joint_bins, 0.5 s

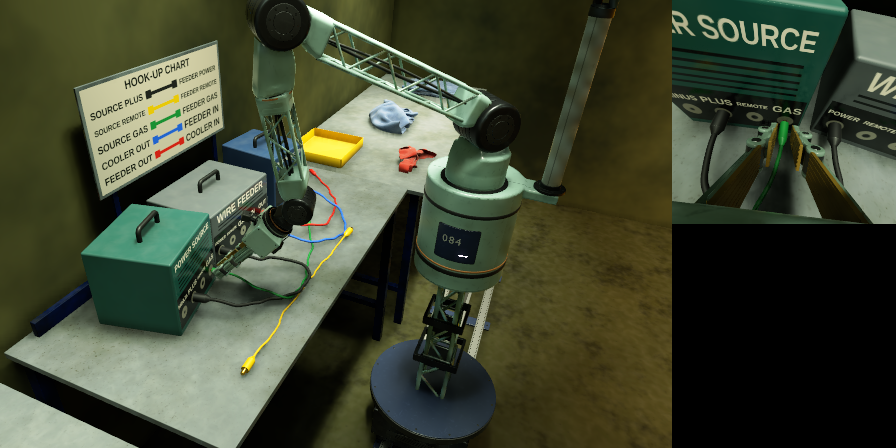R joints 47 60 131 24 -53 7, 453 -615 76, 17 -66 -73, -97 -24 0, 27. Torso joints 333. Base. Camera 1449 152 1006, -78 -32 -53, -41 91 4

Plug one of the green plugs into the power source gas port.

128 128 127 128 129 127 0 128 128 128 128
